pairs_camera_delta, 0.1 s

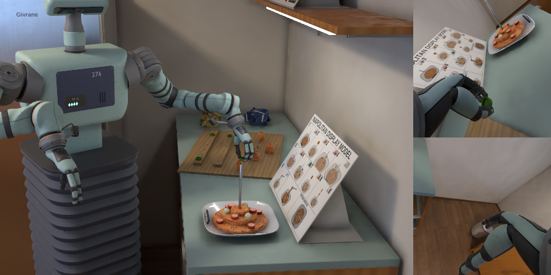R -339 137 1271, -1 95 32, 59 26 -76, 81, tips 13 -10 103, 18 89 104, 3 90 105. L 131 72 1855, 0 95 33, -63 -25 74, 19, tips 13 -24 104, 18 -55 105, 3 -55 105. Base. Camera 752, 0 -95 -32

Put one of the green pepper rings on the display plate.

R: position x=+0 y=+0 z=+0 rotation rx=+0.0 ry=+0.0 rz=-0.1 thumb thumb_x=+0 thumb_y=+0 thumb_z=+0 index index_x=+0 index_y=+0 index_z=+0 | L: position x=-2 y=+13 z=-53 rotation rx=-0.4 ry=-1.0 rz=+0.2 grip=-15 thumb thumb_x=+0 thumb_y=-5 thumb_z=-1 index index_x=+0 index_y=+2 index_z=+0 middle middle_x=+0 middle_y=+3 middle_z=-1 | base forward=+0 left=+0 turn_left=+0.0
